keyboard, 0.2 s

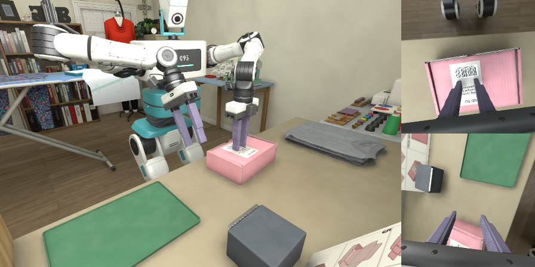R -18 282 591, 33 88 -33, -63 47 62, 60. L 140 348 691, 0 100 0, 71 0 71, 30. Base. Camera 1213, 0 40 92, 100 0 0

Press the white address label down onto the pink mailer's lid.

L> a20 f1 w20
